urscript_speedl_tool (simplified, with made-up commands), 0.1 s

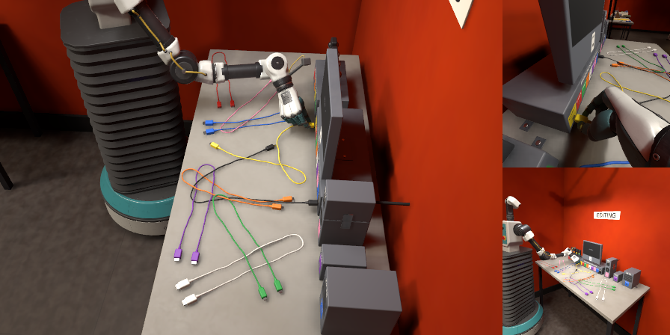R 190 1051 1180, 55 83 -6, -10 0 -99, 2, tips 16 35 124, 16 59 125, 7 45 62, -11 43 56, -22 42 51. Base. Camera 1089, 0 73 68, 100 0 0

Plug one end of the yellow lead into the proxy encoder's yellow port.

speedl(in_tool([0.008, 0.002, 0.005, -0.05, 0.00, 0.07]), a=5)
rq_move(255)
set_thumb([0.001, 0.010, 0.000])
set_index([0.000, 0.000, 0.000])
set_middle([0.000, 0.000, 0.000])
set_ring([0.000, 0.000, 0.000])
set_little([0.000, 0.000, 0.000])
set_base([0.000, 0.000, 0.00])
